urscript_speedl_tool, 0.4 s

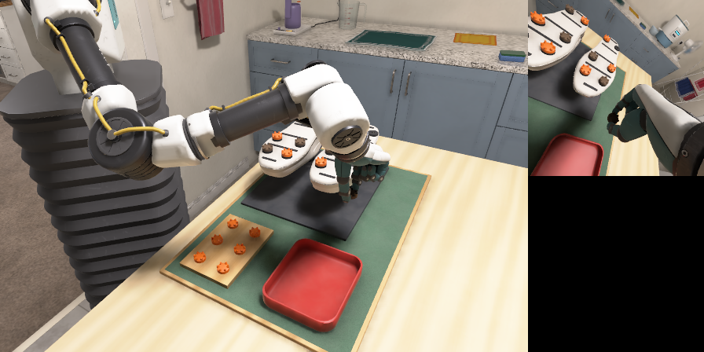R 147 429 578, 0 100 1, 62 -1 78, 9, tips 15 30 124, 15 63 126, 7 45 62, -10 42 56, -22 41 51. Base. Camera 1445, -2 56 83, 100 4 0

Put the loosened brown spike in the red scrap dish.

speedl(in_tool([-0.061, -0.186, 0.100, 0.02, 0.00, 0.32]), a=5)
rq_move(255)
set_thumb([0.000, 0.000, 0.000])
set_index([0.000, 0.000, 0.000])
set_middle([0.000, 0.000, 0.000])
set_ring([0.000, 0.000, 0.000])
set_little([0.000, 0.000, 0.000])
set_base([0.000, 0.000, 0.000])
